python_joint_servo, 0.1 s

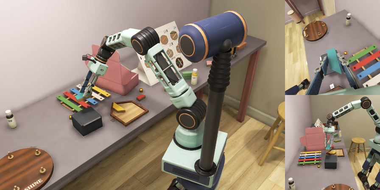R joints 6 35 -22 87 55 67 71, 627 -57 217, 32 51 -80, 85 -52 1, 35. Torso joints 403. Base. Camera -213 971 1124, 35 -73 -59, -91 -42 -2
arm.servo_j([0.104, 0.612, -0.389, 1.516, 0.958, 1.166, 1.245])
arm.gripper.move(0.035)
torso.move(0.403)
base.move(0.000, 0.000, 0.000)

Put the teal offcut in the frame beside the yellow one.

arm.servo_j([0.163, 0.634, -0.371, 1.464, 0.898, 1.295, 1.120])
arm.gripper.move(0.000)
